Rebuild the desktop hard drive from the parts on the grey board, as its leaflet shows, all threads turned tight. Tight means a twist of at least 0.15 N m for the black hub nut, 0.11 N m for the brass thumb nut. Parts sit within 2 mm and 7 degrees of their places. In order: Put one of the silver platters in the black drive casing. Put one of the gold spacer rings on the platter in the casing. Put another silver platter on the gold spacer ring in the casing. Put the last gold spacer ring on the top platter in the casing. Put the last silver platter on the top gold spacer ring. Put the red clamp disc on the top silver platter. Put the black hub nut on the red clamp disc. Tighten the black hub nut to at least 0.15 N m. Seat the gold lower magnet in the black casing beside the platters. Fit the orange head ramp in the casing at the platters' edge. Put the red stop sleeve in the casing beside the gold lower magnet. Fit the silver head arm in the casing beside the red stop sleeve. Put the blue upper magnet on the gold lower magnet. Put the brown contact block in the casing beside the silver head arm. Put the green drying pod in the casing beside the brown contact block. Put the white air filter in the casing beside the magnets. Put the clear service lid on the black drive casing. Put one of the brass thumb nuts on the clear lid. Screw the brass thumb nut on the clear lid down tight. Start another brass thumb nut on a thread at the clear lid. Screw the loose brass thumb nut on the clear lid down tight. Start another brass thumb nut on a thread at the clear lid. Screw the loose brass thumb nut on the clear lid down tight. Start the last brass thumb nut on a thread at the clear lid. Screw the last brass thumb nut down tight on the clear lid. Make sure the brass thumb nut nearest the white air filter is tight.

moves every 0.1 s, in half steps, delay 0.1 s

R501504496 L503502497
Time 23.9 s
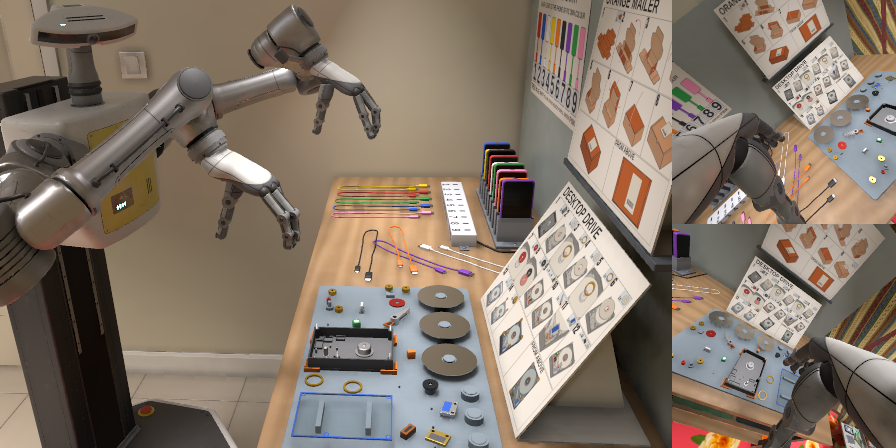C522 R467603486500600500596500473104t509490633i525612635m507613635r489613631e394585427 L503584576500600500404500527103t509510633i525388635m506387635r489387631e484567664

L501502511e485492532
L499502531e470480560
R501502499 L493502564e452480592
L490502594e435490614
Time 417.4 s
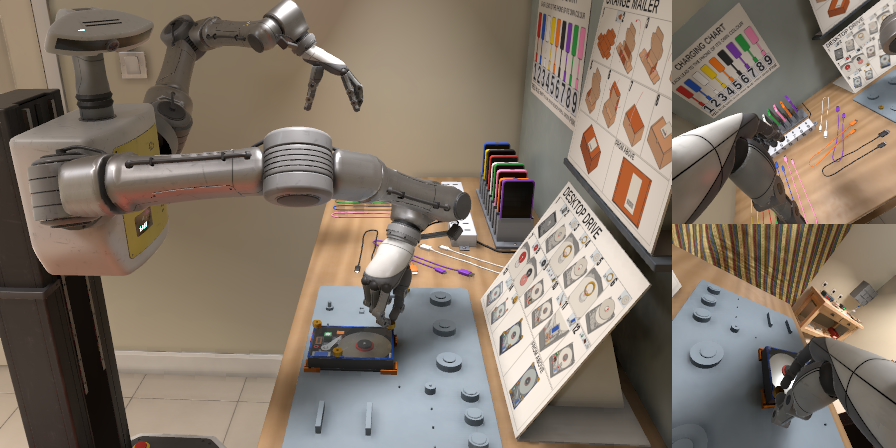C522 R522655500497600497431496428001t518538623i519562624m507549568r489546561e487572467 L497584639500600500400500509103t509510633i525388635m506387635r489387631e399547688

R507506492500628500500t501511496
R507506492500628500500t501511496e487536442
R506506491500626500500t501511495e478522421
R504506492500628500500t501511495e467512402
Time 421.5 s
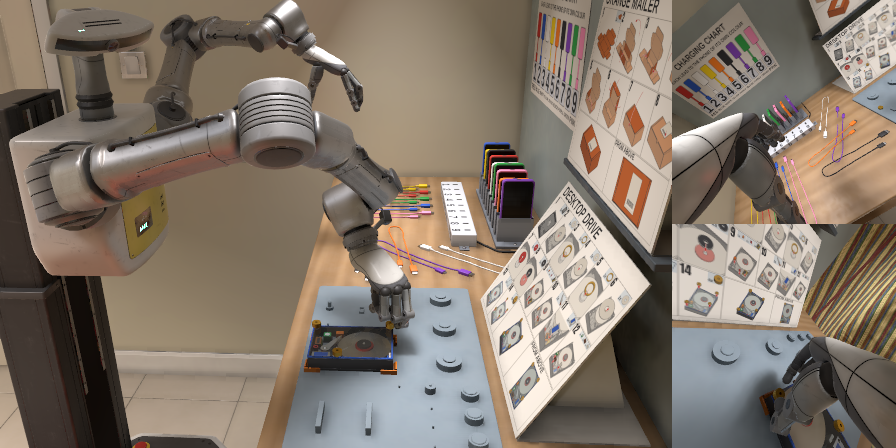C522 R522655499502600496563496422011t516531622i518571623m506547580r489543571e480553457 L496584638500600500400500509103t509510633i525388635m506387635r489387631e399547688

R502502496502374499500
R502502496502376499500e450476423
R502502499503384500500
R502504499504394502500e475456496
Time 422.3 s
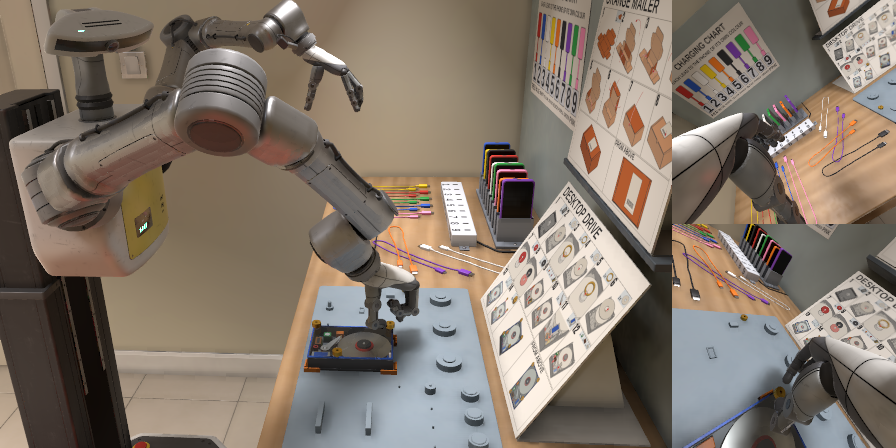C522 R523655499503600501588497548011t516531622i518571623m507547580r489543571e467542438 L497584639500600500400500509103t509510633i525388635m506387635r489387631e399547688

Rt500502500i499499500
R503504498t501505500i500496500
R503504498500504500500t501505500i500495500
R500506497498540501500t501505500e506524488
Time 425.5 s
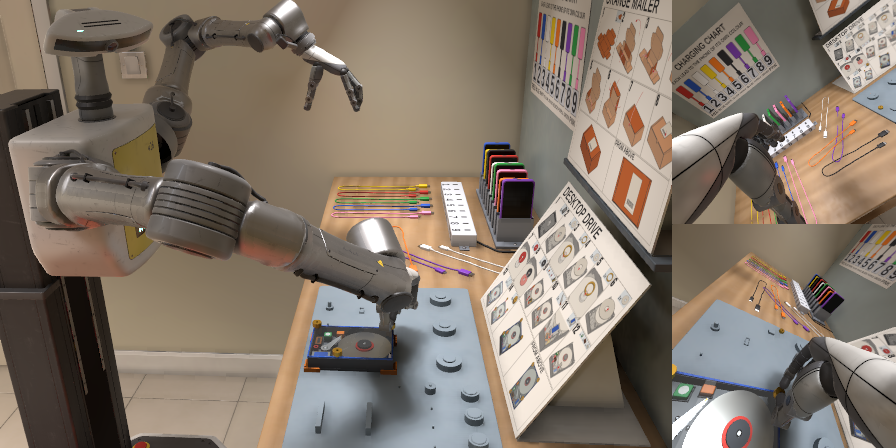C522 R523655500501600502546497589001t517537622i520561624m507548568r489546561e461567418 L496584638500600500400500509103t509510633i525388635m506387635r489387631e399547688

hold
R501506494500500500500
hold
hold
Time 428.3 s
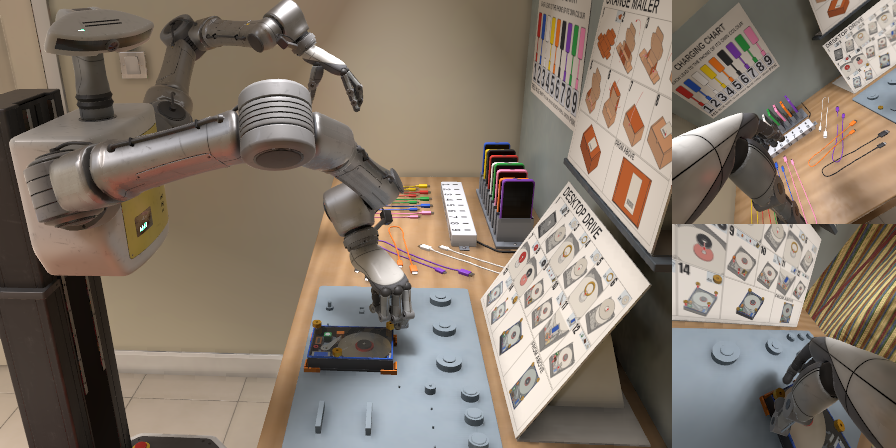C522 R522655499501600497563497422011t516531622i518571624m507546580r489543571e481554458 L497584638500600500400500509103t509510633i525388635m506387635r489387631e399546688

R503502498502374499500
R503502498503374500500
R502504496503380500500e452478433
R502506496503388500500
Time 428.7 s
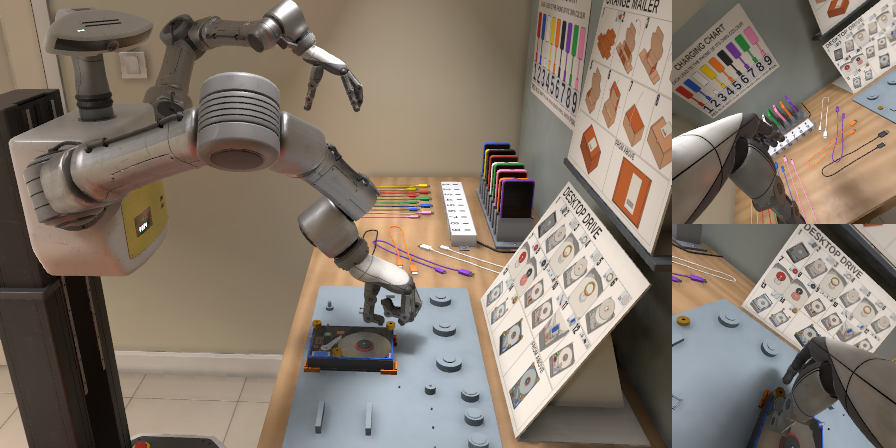C522 R523655499503600498599497489011t516531622i518571624m507546580r489543571e471549440 L496584638500600500400500509103t509510633i525388635m506387635r489387631e399546688

R503504498504412499500e484456509
R506500498504452499500
hold
hold
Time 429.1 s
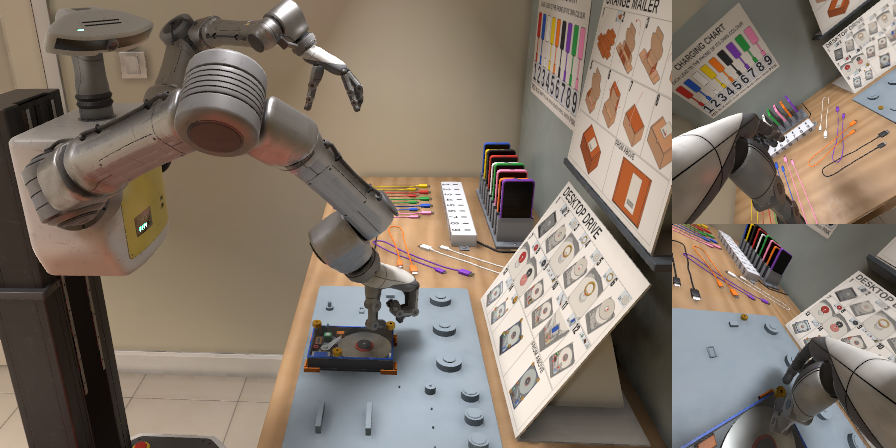C522 R523655499503600501588497548011t516531622i518571624m507546580r489543571e467542438 L497584638500600500400500509103t509510633i525388635m506387635r489387631e399546688

hold
hold
R503504498t500501500i500498500
R503506498500508500500t501505500i501494500
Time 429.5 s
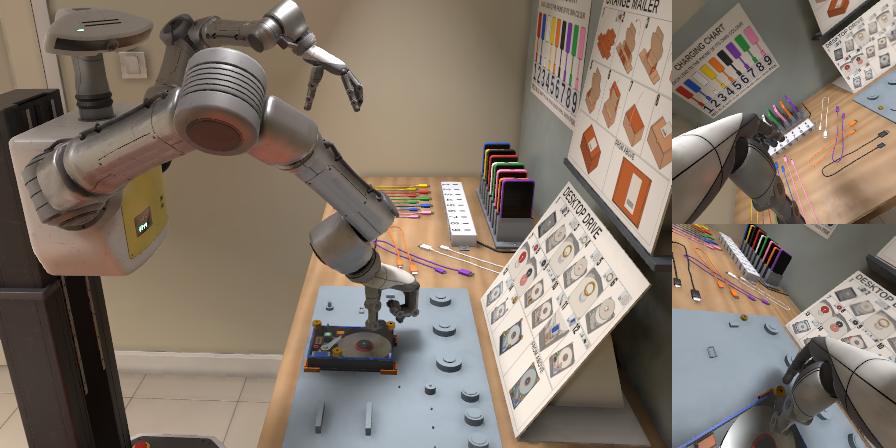C522 R523655499503600502588497548011t516531622i518571624m507546580r489543571e467542438 L497584638500600500400500509103t509510633i525388635m506387635r489387631e399546688

R502506499500544500500e506534481
R500504497500586500500t501505500i501494500
R503500498499614498500t501505500i501494500e538534537
R502500499499624498500t501505500i500497499
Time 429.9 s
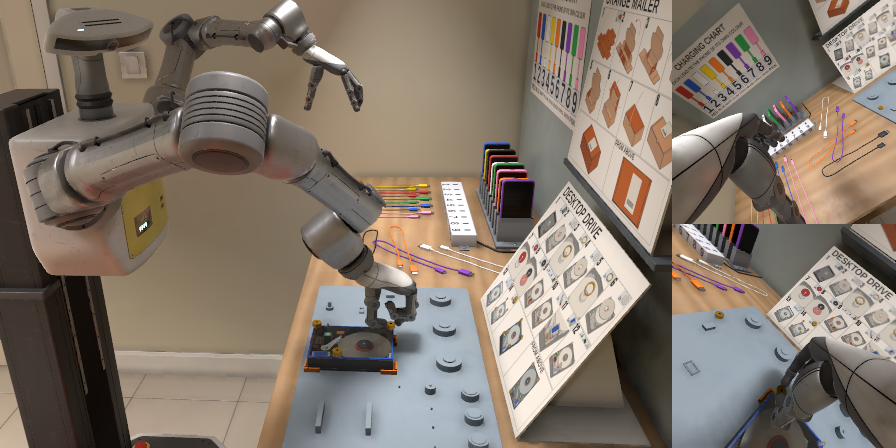C522 R523656499503600501599497511003t517536622i519565624m507546580r489543571e467548435 L496584638500600500400500509103t509510633i525388635m506387635r489387631e399546688

R501502502499626498500t500501500e560518603
R501504502497628500500t500505498i500496498m500501500r500500499
R502504503496628501500t501506498i501495498m500500497r500500497
R501506502497628502500t501506498i501496498e545542596
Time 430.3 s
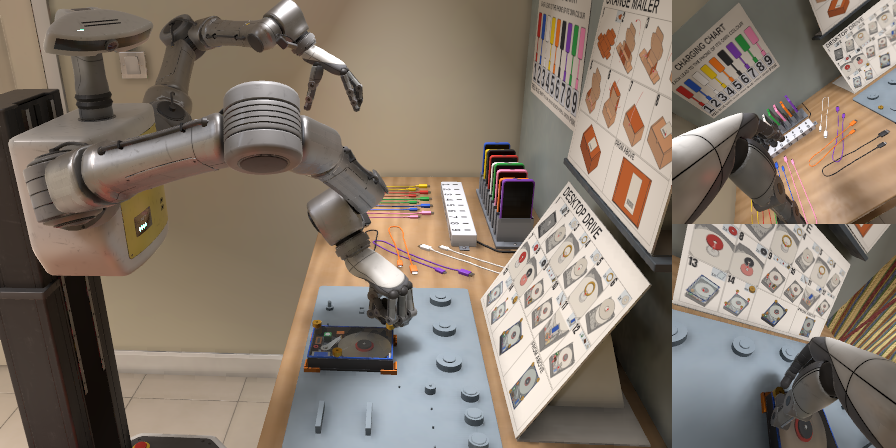C522 R522655499503600498571497429001t517537623i519561623m507547579r489543571e477553450 L496584639500600500400500509103t509510633i525388635m506387635r489387631e399546688

R503506500498626501500m500500496r500500497e536540588
R503506500498626501500t501506498i501496498m500500497r500500497
R504506499498628501500t501507498i501495498m500500497r500500497
R504506499498628501500t501508497i501494497m500500497r500501497
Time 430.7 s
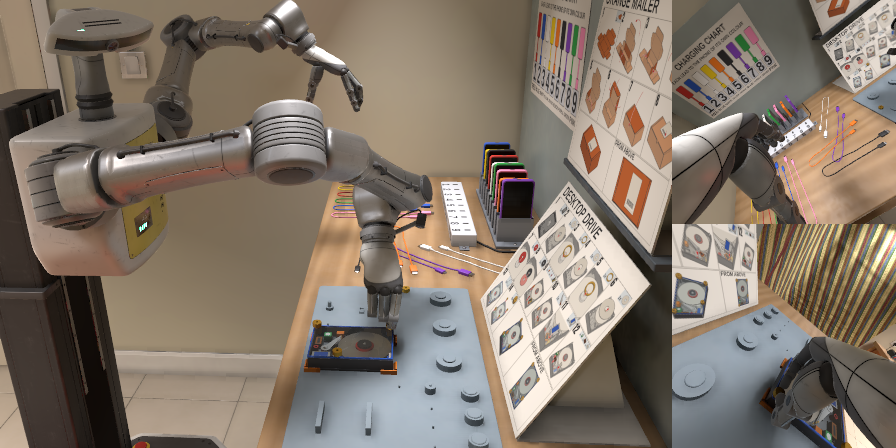C522 R522655499499600497489497401001t517537622i520561623m507547575r489544566e484562464 L496584639500600500400500509103t509510633i525388635m506387635r489387631e399546688

R506506498498628501500t501509497i501493497m500500497r500501497
R506506498498628501500t501510496i501492496m500500497
R508506497500626500500t501511496i501491496m500501497r500501498
R506506495500626500500t501511497r500501498e494546462
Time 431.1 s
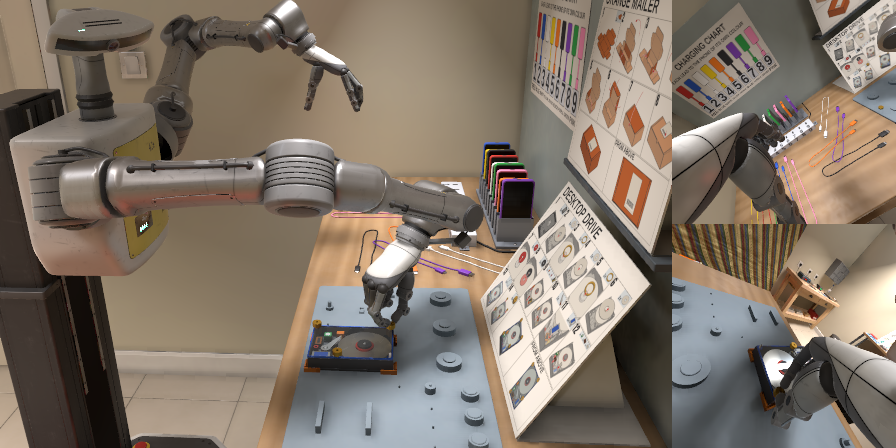C522 R522655500496600497422495438001t517537622i519561623m507547572r489545563e487576466 L497584639500600500400500509103t509510633i525388635m506387635r489387631e399546688

R506506495500628500500t501510497m500501498r500501498e487532442
R505506494500628500500
R505506494500628500500
R504506492500626500500
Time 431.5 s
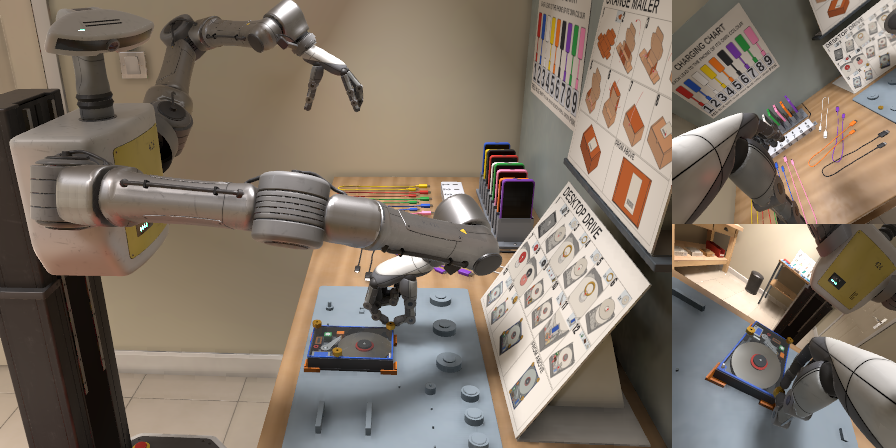C522 R523655500496600501405496532001t517538623i519562624m507548569r489546561e484584454 L497584638500600500400500509103t509510633i525388635m506387635r489387631e399546688

R504506492502628499500
R504506492502628499500t501510496m500501499r500501499
R501506492503628500500
R501506492503628500500
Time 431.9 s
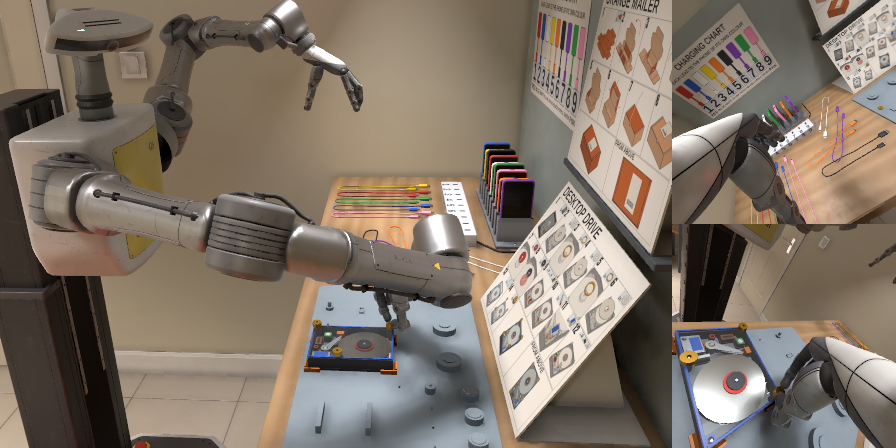C522 R523655500499600502465498594001t518538623i519562624m507549568r489546561e473584431 L496584638500600500400500509103t509510633i525388635m506387635r489387631e399546688

R500506493503624500500
R501506494502618499500e467394482
R499506496503588500500
R499506496504544499500
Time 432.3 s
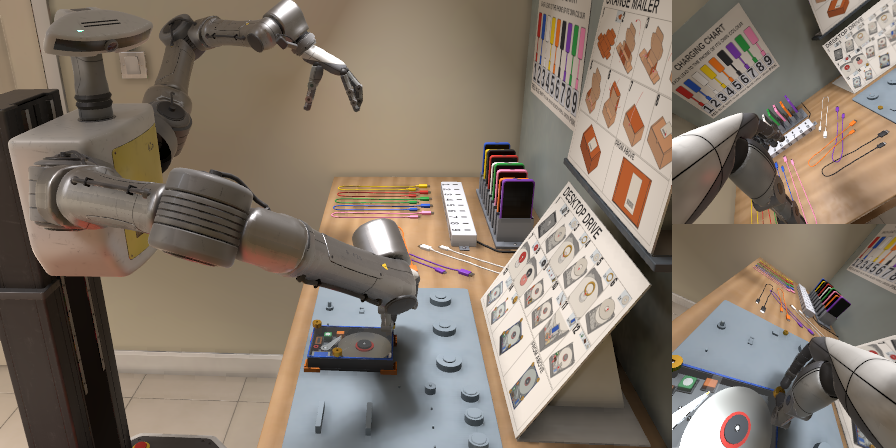C522 R523655499501600502547497588001t518538622i519562623m507549568r489547560e462571418 L496584638500600500400500509103t509510633i525388635m506387635r489387631e399546688

hold
R502506496500502500500
hold
hold
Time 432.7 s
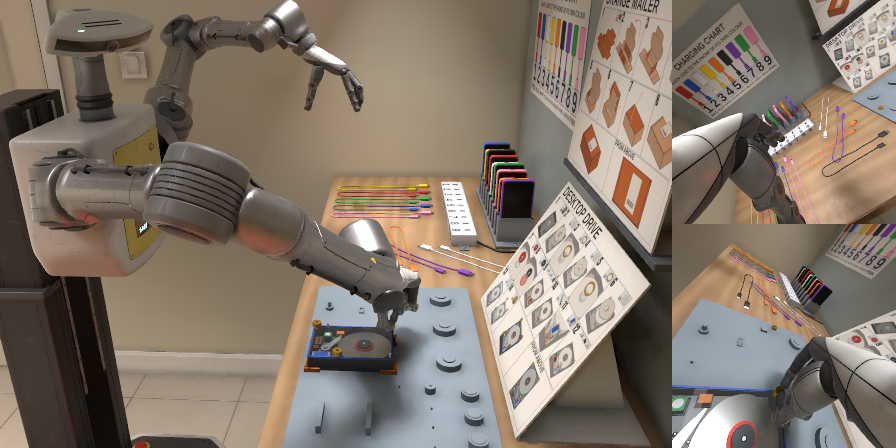C522 R523655499502600503557496582001t518538622i519562624m507549568r489547560e461565419 L497584638500600500400500509103t509510633i525388635m506387635r489387631e399547688

Rt501509497
R502504496t500505499i501496498
R502504496500492500500t500499500i500501500
R502502499500454500500
R503500498500412500500t500498500i500501500
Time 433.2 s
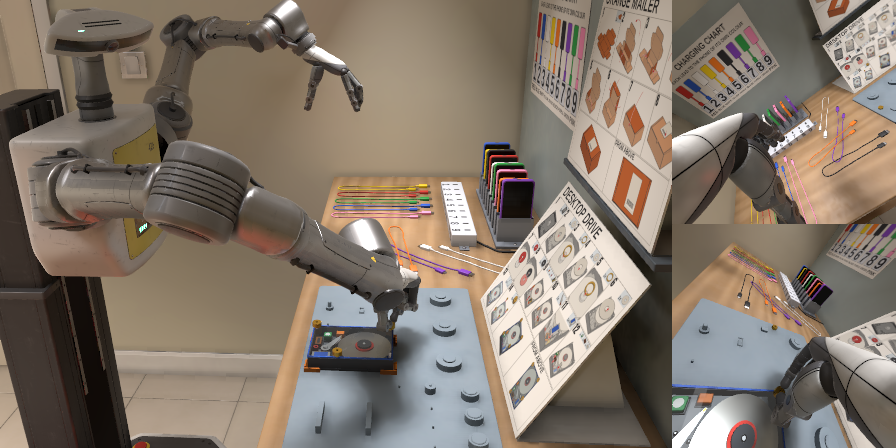C522 R523655499502600503555496583001t518538623i519562624m507549568r489547560e461565419 L497584638500600500400500509103t509510633i525388635m506387635r489387631e399547688

R505502496501388502500t500498500i500501500
R504502499501382502500t500498500i500501500
R502502503501380502500t499495500i499505499m500500501r500499501
R502502503501382502500i499507499m500499506r500498505
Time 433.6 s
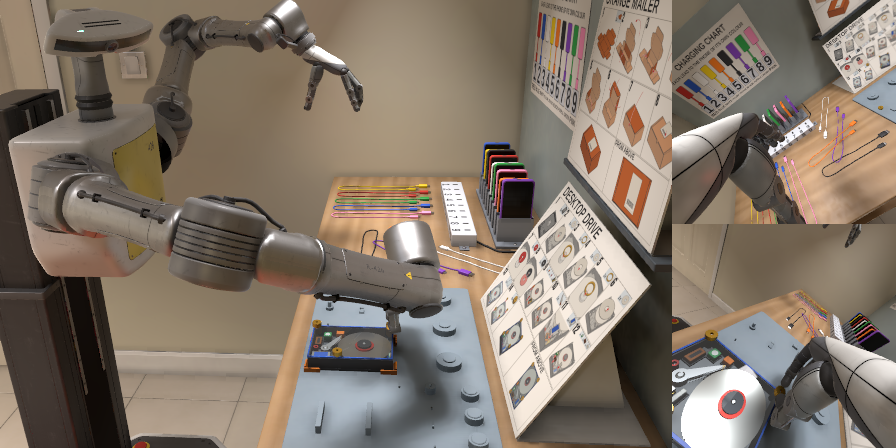C522 R523655499500600503488497599005t517536623i519565624m507549568r489547560e466582422 L497584638500600500400500509103t509510633i525388635m506387635r489387631e399547688

R501502502500382503500i499505500m500498508r500499506
R501502502498382501500m500498508r500499506
R501500502497380500500m500500506r500499506
R501502502497382500500m500500504e545480616
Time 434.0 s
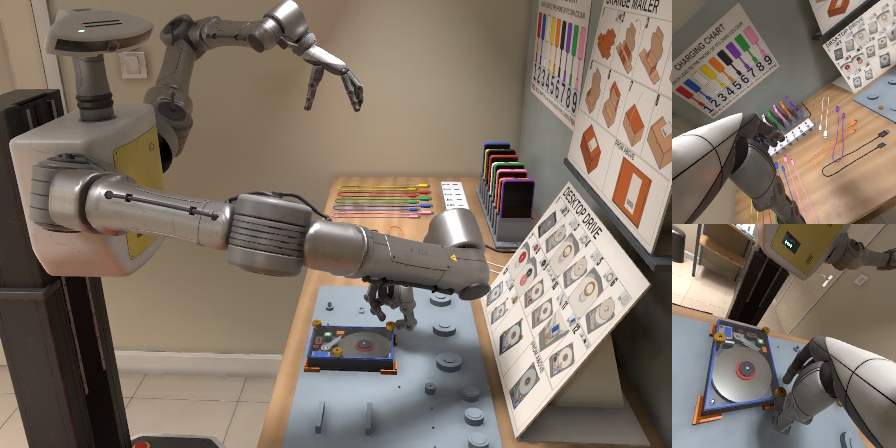C522 R523655499497600504425495566011t517532623i518571623m507547574r489545565e479586442 L497584638500600500400500509103t509510633i525388635m506387635r489387631e399546688

R501500502496382501500r500499503
R500500500496382501500m500500502
R502500499497382500500r500500501e515446574
R502502499497380500500r500500501e507428562
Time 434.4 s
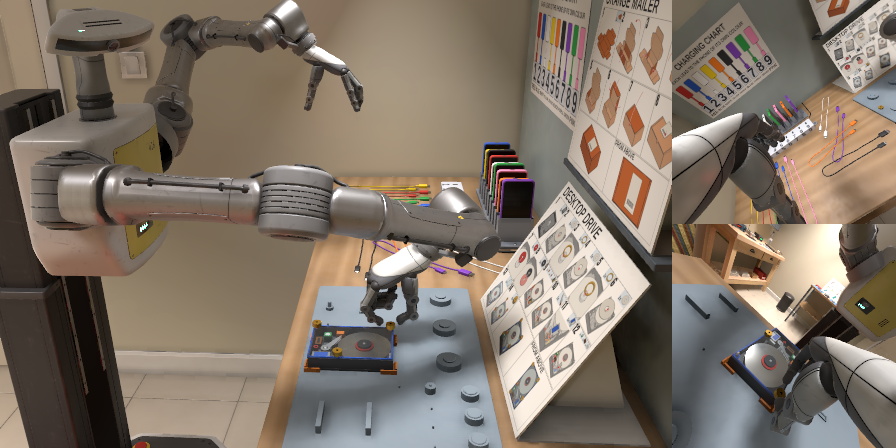C522 R522655500496600501401496490011t516531623i518571624m507547579r489544570e486582460 L497584639500600500400500509103t509510633i525388635m506387635r489387631e399546688

R500502497497382500500
R500500497497382500500e494428529
R502500496499382498500
R504500495500382500500
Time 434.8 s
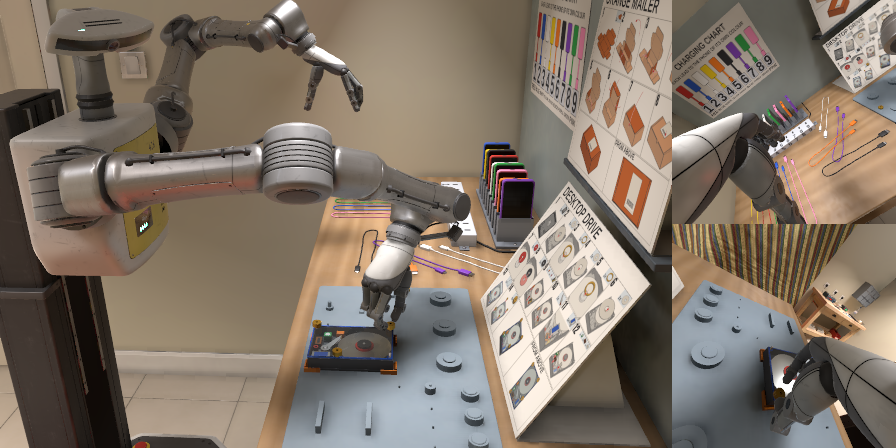C522 R522655500497600497450496414011t516531623i518571624m507547580r489544571e486569467 L497584639500600500400500509103t509510633i525388635m506387635r489387631e399546688

R502500496500382500500
R502500496500382500500
R502502496500382500500
R502502496502382499500
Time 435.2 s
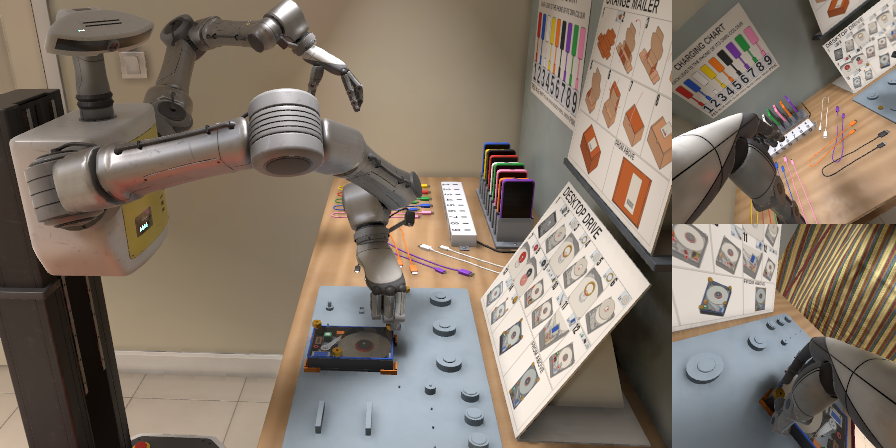C522 R522655499500600496530496405011t516531623i518571624m507547580r489544571e482557462 L497584638500600500400500509103t509510633i525388635m506387635r489387631e399546688

R503502498502384499500
R503500498502384499500
R503502498502382499500
R502502496503384500500
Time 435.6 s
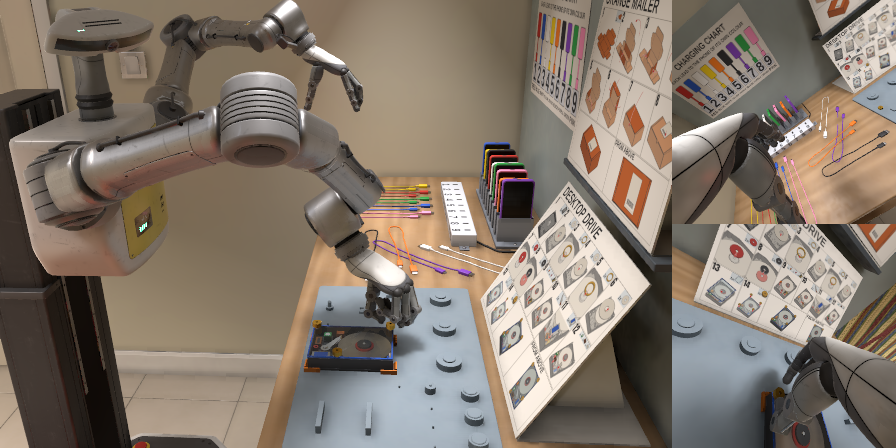C522 R523655499503600497591496458011t516531623i518571624m507547580r489544571e475550447 L496584638500600500400500509103t509510633i525388635m506387635r489387631e399546688

R502504496503388500500e459474448
R503506498504396502500
R506502498504426499500
R509498498504466499500
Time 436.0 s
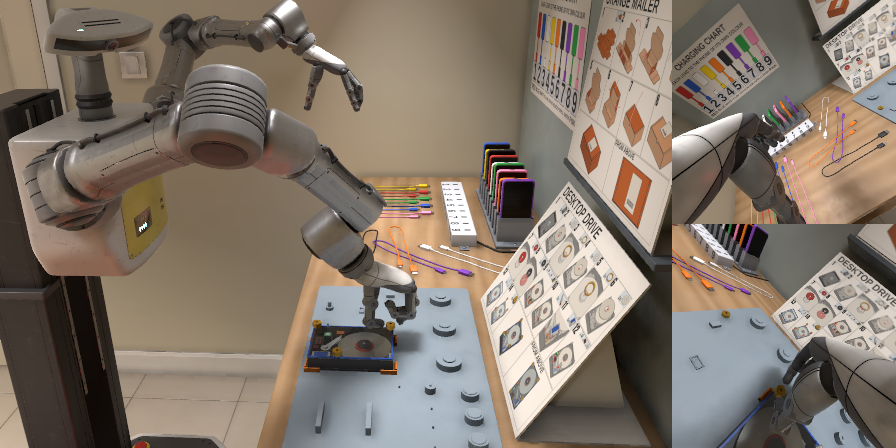C522 R522656499502600499593498536011t516531623i518571624m507547580r489544571e467545437 L496584638500600500400500509103t509510633i525388635m506387635r489387631e399546688

hold
R503502498503500500500
R502502496
hold
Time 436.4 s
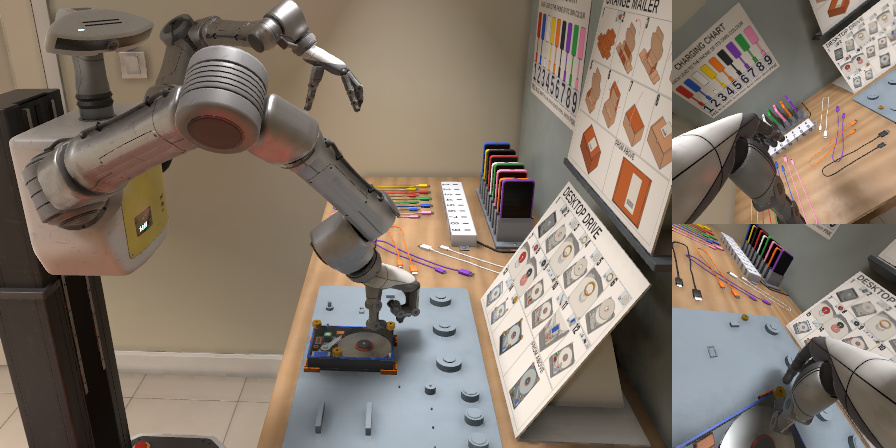C522 R523655499503600501587497549011t516531623i518571624m507547580r489544571e467542439 L497584639500600500400500509103t509510633i525388635m506387635r489387631e399546688

Rt500501500i500499500
Rt501505500i501496500
R502504499t501506500i501495500
R500506500498530501500t501506500i501495500e504522489
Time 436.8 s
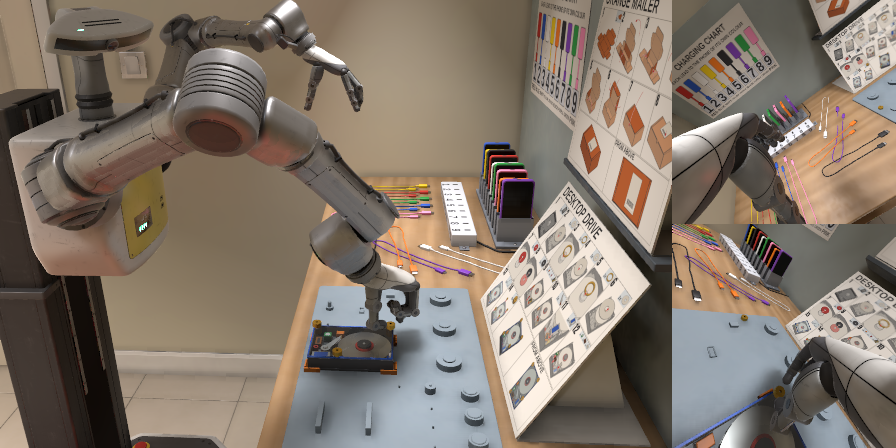C522 R523655499503600502587496549010t517532623i518570624m507547580r489544571e466542438 L497584638500600500400500509103t509510633i525388635m506387635r489387631e399546688

R500506497498574501500t501506500i500495500e513542488
R503502498500604500500t501506500i500495500
R503500498500614497500t500503499i500498499e545528556
R503502500499616498500t501505497i501496497m500500498r500500498
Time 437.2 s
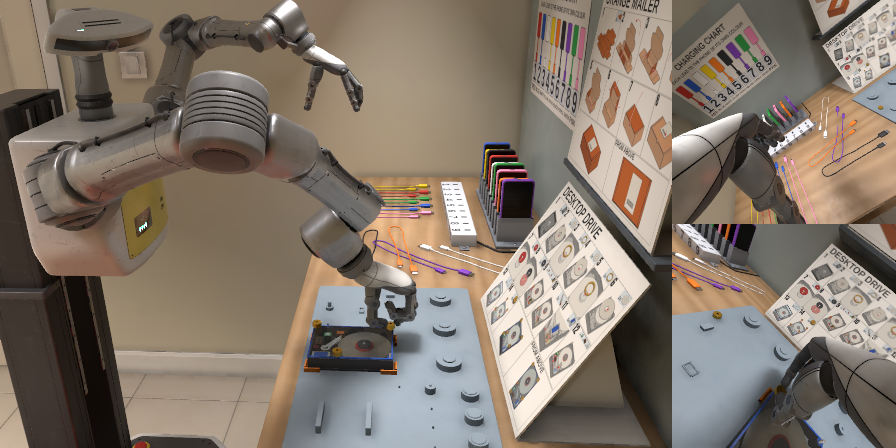C522 R522656499502600501600498509001t518538623i519564624m507547580r489544571e468549436 L496584638500600500400500509103t509510633i525388635m506387635r489387631e399546688

R501504502497618500500m500500496r500500497
R503504500497618500500t501507498i501496499r500500497
R503504500497618500500t501508498i501495499m500500497r500500497e547530600
R503504500498618501500t501510497m500500497r500500497
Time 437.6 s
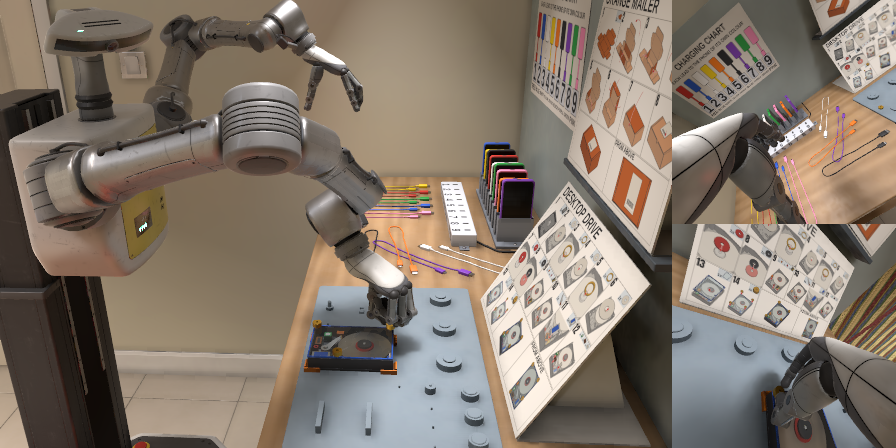C522 R522655499503600498574497433001t518538622i519562623m507547577r489544569e478554451 L497584639500600500400500509103t509510633i525388635m506387635r489387631e399547688

R504506502498616501500t501511497i500494498m500500497r500500497e534536585
R506506501498616501500t502511496i501493497m500500497r500500497
R506506498498618501500t501512496i501492496m500500497r500501497
R506506498498618501500t502512495m500500497
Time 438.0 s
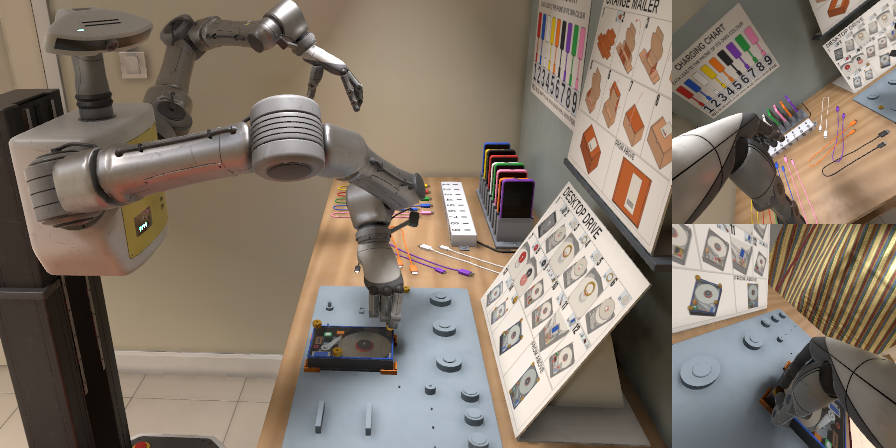C522 R522655500500600496502496400000t518538623i519562624m507547573r489544565e484562464 L496584639500600500400500509103t509510633i525388635m506387635r489387631e399546688

R506506498500618500500t502512495i502491495m500500497r500501498
R505506496500616500500
R506506495500616500500t501512495m500501498r500501498
R505506494500618500500
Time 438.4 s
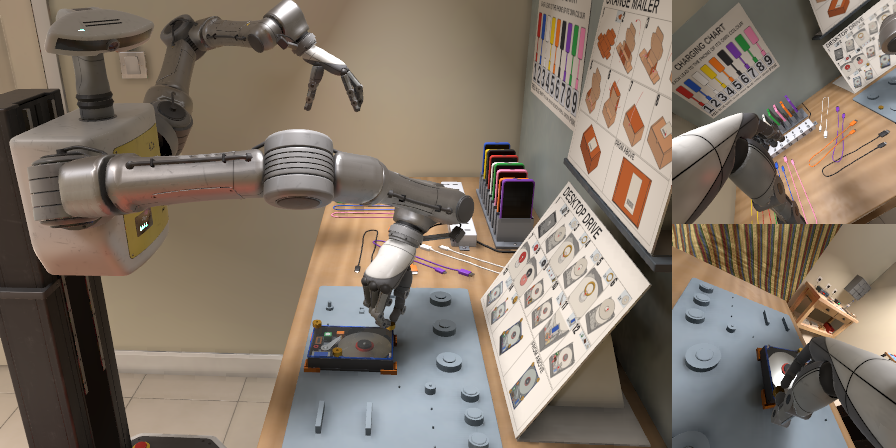C522 R522655500497600498428496431000t518538623i519562624m507547570r489545562e487574466 L497584639500600500400500509103t509510633i525388635m506387635r489387631e399546688

R505506494500618500500
R504506492500618500500t501512495m500501499r500501499e484528439 Le479492496
R504506492500618500500e477516420
R504506492500618500500e466514405
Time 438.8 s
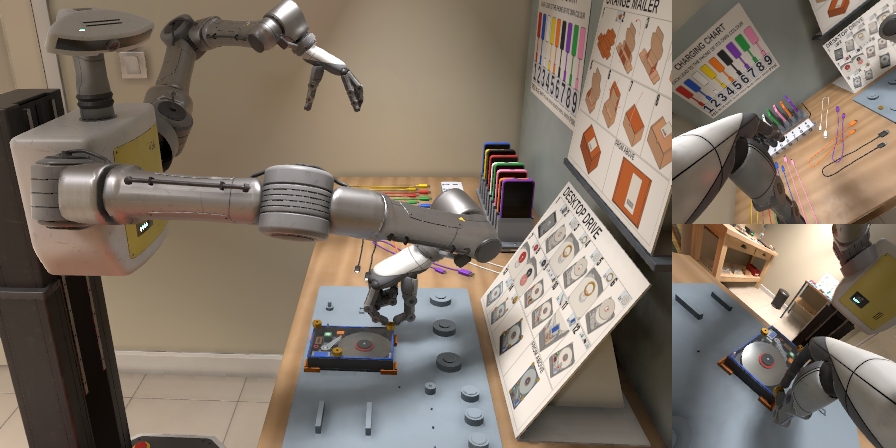C522 R523655501496600500400496506001t518539623i519563623m507548568r489546561e485583457 L497584639500600500400500509103t509510633i525388635m506387635r489387631e399546688

R501506492501618502500e455510394
R501504492503588500500
R500504493503546500500
hold
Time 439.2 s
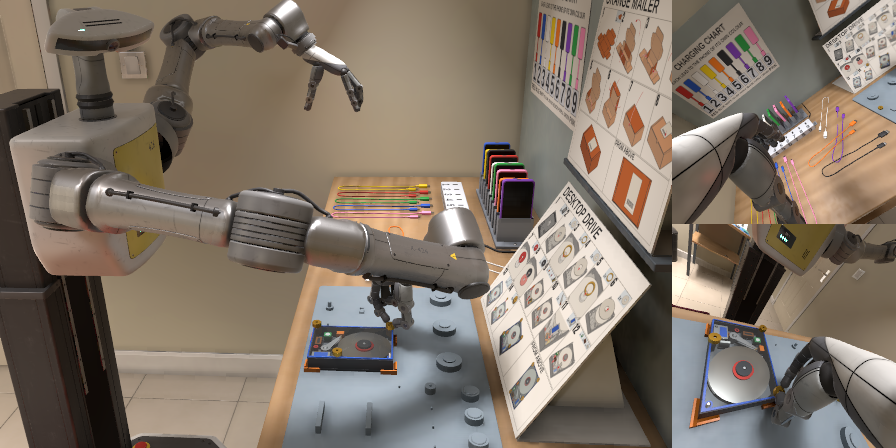C522 R523655500497600502431497573001t518539623i519563623m507549568r489546560e478585438 L497584638500600500400500509103t509510633i525388635m506387635r489387631e399546688

R500504497501502502500
hold
hold
R501506494500530500500t502518493i503484491m500499501r500500501
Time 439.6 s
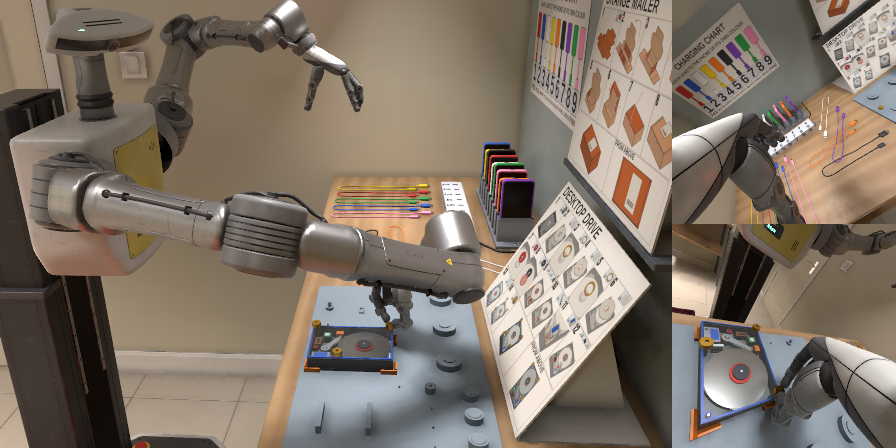C522 R523655500497600503436496577001t518539623i519563623m507549568r489546560e476585436 L497584639500600500400500509103t509510633i525388635m506387635r489387631e399546687

R501506494500578500500t503524489i505478487
R500504493500582500500t503524489
R501504494503546500500t503525488i505477486m500500499r500500499
Rt503525488
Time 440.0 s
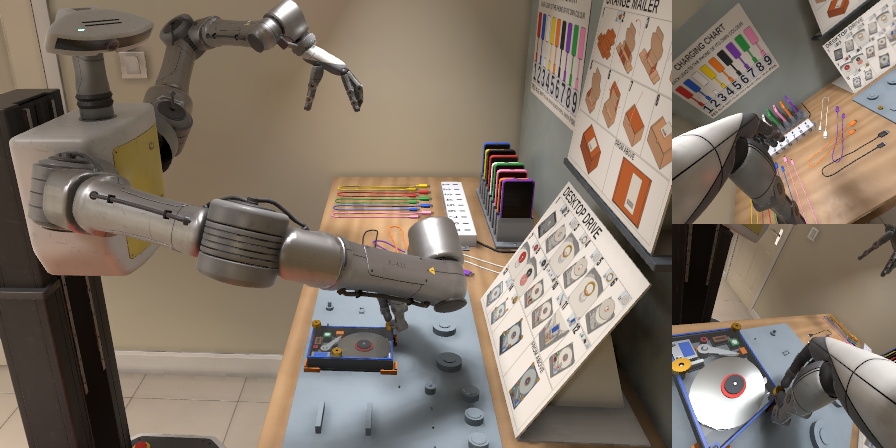C522 R523655500499600503464497593000t518539623i519563624m507548569r489546561e470584427 L497584638500600500400500509103t509510633i525388635m506387635r489387631e399546687

Rt503524488i505476485
Rt503524488
R500506497500502500500t503524488
R499506496500532500500t503524488
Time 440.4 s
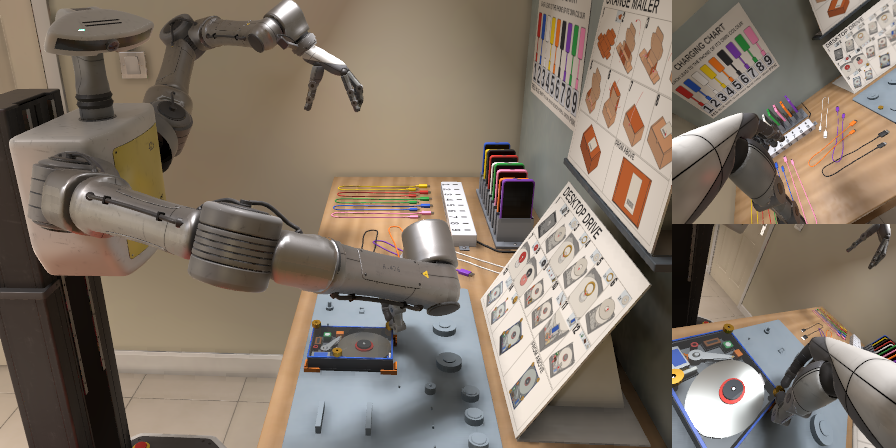C522 R523655500499600504474496597000t518540623i519563624m507548568r489546560e469584425 L497584638500600500400500509103t509510633i525388635m506387635r489387631e399546688

R501506494498578501500t503524488
R499506496501580502500t503524488
R499506496503546500500t503524488
Rt503524488
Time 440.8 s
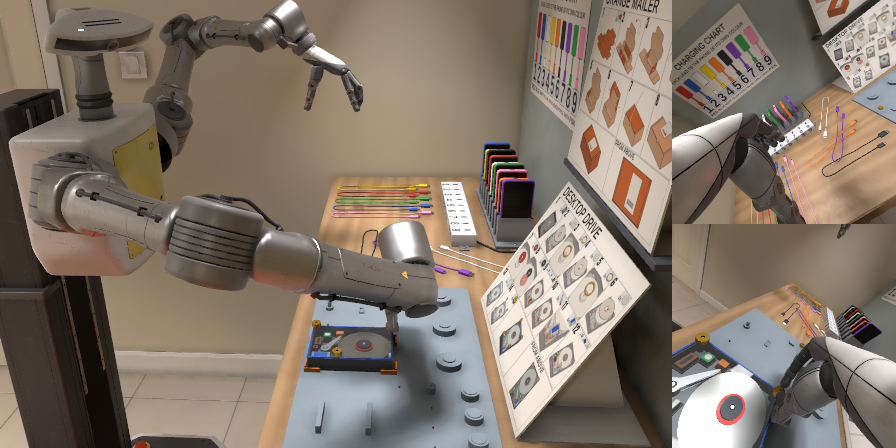C522 R523655499500600503507497600000t518540623i519563624m507548568r489546560e463580418 L497584638500600500400500509103t509510633i525388635m506387635r489387631e399546688

Rt503524488
Rt503523489i505477486
Rt501512495i502488494
R500504497t500499500i501500500
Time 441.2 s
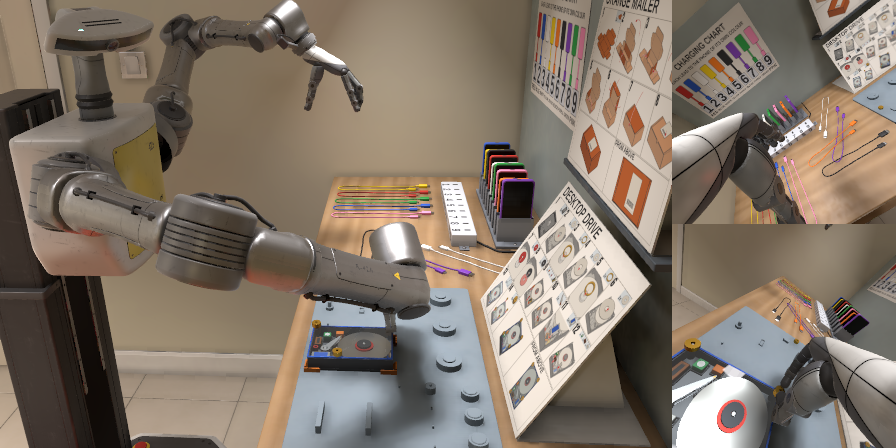C522 R523655499500600504518496598000t518540623i519563624m507548568r489546560e462579417 L497584638500600500400500509103t509510633i525388635m506387635r489387631e399546688

R502502499500470500500i500501500
R502500499500426500500
R503502500500394500500t500498500i500502500
R504502502500382500500t500496500i500503500m500499503r500499502
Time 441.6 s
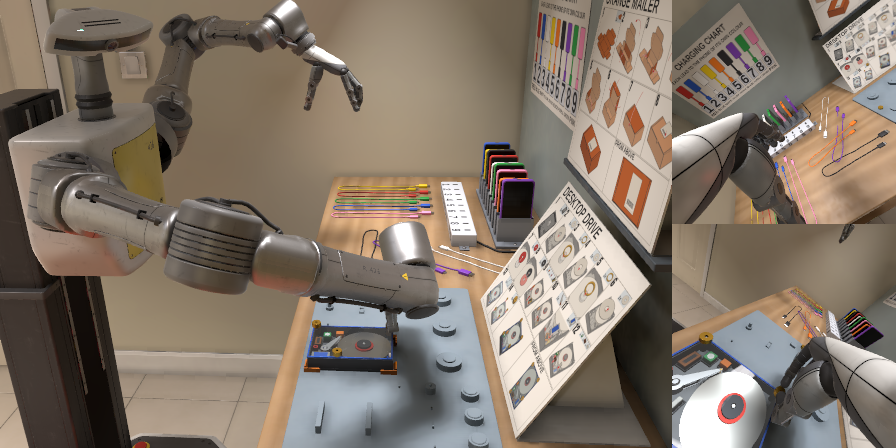C522 R523655499500600504504496600001t518539623i519564624m507548568r489546560e465582420 L496584638500600500400500509103t509510633i525388635m506387635r489387631e399546688

R504502502500380500500t499493500i499506500m500499506r500498505
R501500502498380501500t499493500i499506500m500499506r500497507
R500502500497380502500i499503500m499500507r500498507
R501500502497380500500m499500506r500499506e550478617
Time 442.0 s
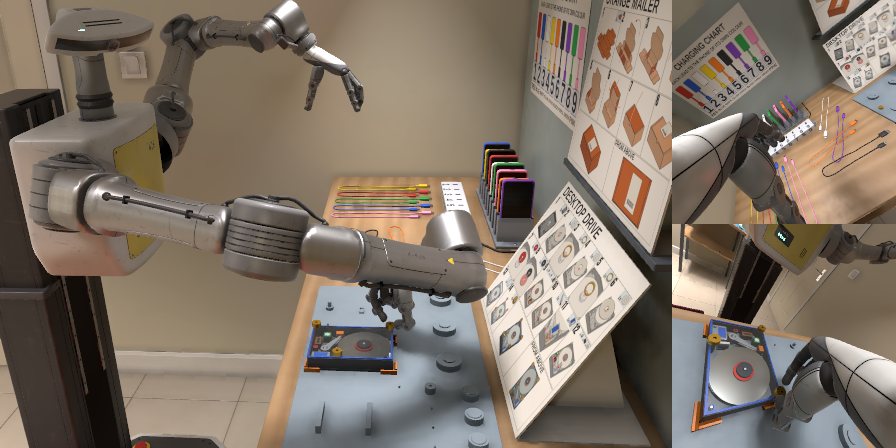C522 R523655500497600504423495564009t517533623i518570624m507547573r489544565e478587440 L497584638500600500400500509103t509510633i525388635m506387635r489387631e399546688

R501502502497380500500m500500505
R500500500497382500500t500500499
R500504497496382501500m500500502r500500501e520450583
R500504497497380500500e513434570
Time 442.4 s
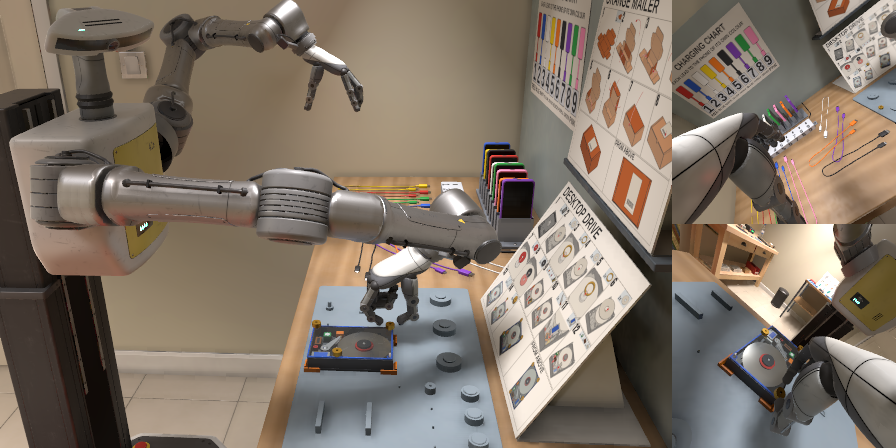C522 R522655500496600501401496486012t516531623i518571624m507547579r489543570e486583458 L497584639500600500400500509103t509510633i525388635m506387635r489387631e399546687

R502504499497408500500
R502502499497454500500
hold
hold
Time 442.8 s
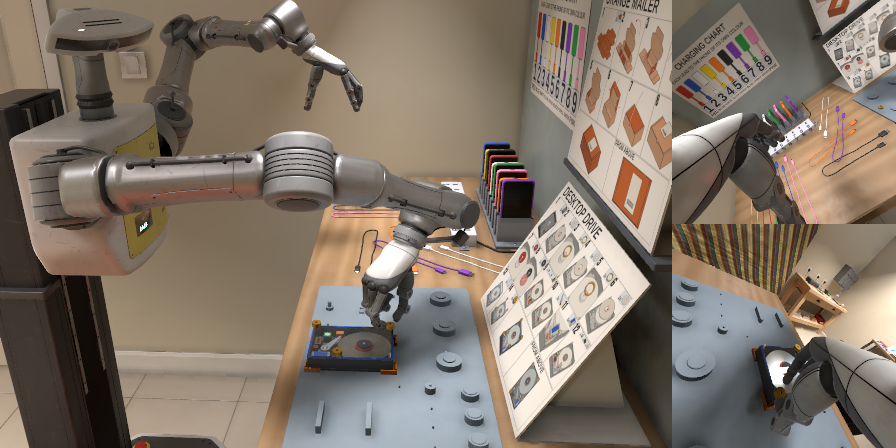C522 R522655500497600498428496431011t516531622i518571624m507547580r489543571e487573466 L496584639500600500400500509103t509510633i525388635m506387635r489387631e399546688

hold
Rt501503500i501496499
R503502500500508500500t501504501i501494500
R503504500500548500500t501504500
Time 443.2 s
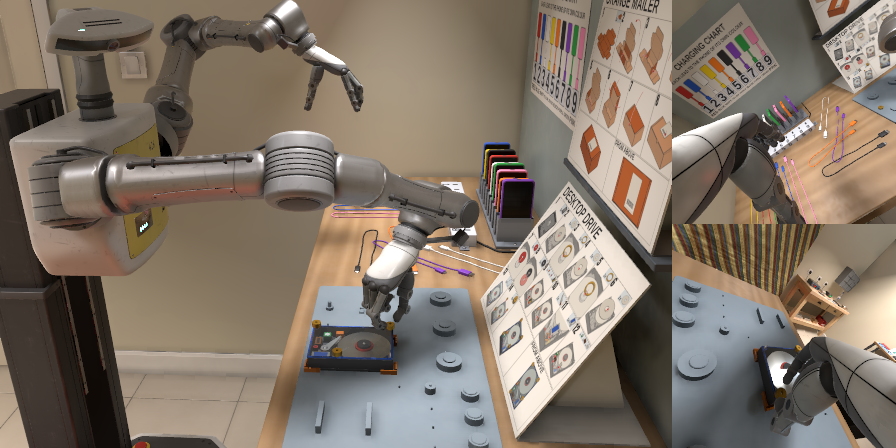C522 R522655500497600497428496431011t516531622i518571624m507547580r489543571e487573467 L497584638500600500400500509103t509510633i525388635m506387635r489387631e399546688

R504504499500586500500t501505500i500495500
R505504496501570502500t501505500i500495500
R504504495501530502500t501505500i501495500
Rt501505500i500499500
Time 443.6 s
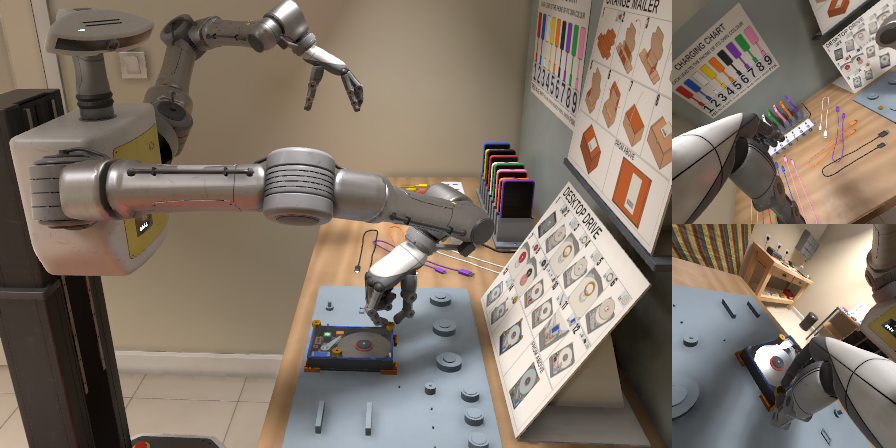C522 R522655500496600498407496462003t517536622i519564624m507547580r489543571e487579464 L497584638500600500400500509103t509510633i525388635m506387635r489387631e399546688

Rt500501500i500498499
R502506499500502500500t501506497i501493496m500500499r500500499
R502506496500536500500t500507497m500500497r500501498
R503504498502580499500t501509497i502491496r500500497e491516462
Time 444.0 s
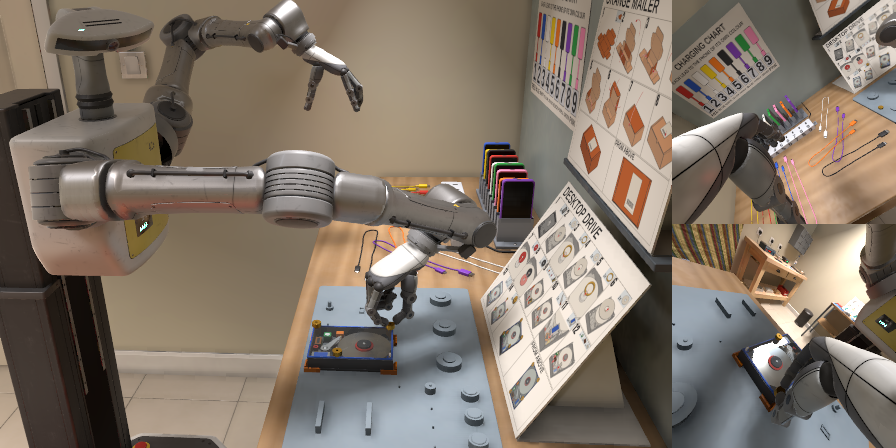C522 R522655500496600498405495468000t518538623i519563624m507547580r489543571e487580464 L497584639500600500400500509103t509510633i525388635m506387635r489387631e399546688

R504504495500578500500t501510497m500500497r500500497
R504504495501542502500t501510497i501490496m500500497r500501497
Rt501511496r500501498
Rt501512496i501489495m500501498r500501498
